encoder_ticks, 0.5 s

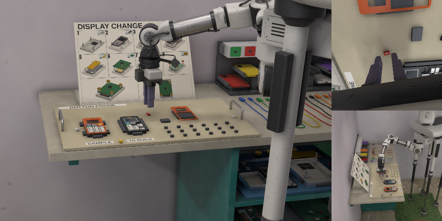R joints 51 107 -103 100 -75 75 155, 756 -22 55, 0 0 -100, -94 34 0, 21. Torso joints 646. Base. Camera -525 1120 633, 68 -65 -33, -68 -73 3
2624,3270,872,3186,1197,2897,3813,21,646,0,0,2048

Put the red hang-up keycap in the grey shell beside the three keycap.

2618,3255,854,3186,1180,2881,3815,21,646,0,0,2048
